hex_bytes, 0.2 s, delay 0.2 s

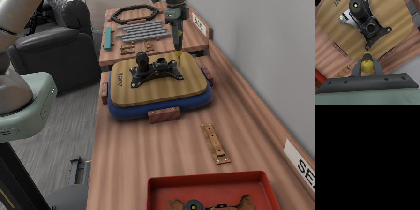R 38 368 939, 0 100 0, 47 0 88, 31. Base. Camera 624, -7 58 81, 99 11 0

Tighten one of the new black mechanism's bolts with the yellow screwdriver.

8037F68018007FDDB3CDF800800800
